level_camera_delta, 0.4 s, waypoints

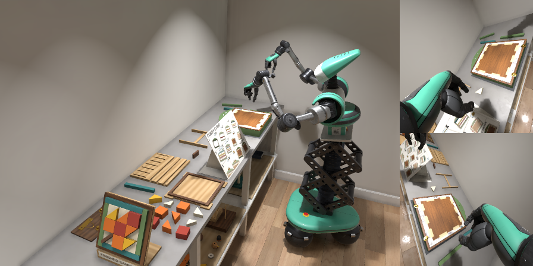R 535 678 2499, 1 100 0, -98 0 -18, 14, tips 15 27 124, 15 67 126, 6 43 74, -10 41 66, -22 39 60. L 339 750 2071, 0 100 0, 50 1 -86, 13, tips 15 -27 124, 15 -67 126, 7 -44 74, -10 -41 66, -22 -39 59. Base. Camera 1089, 0 43 90, 100 0 0

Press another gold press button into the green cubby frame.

R500500500500500500501t500500500i500500500m500500500r500500499l500500499 L497497496499499500501t500501500i500500500m500500500r500500499l500500499 B500500500
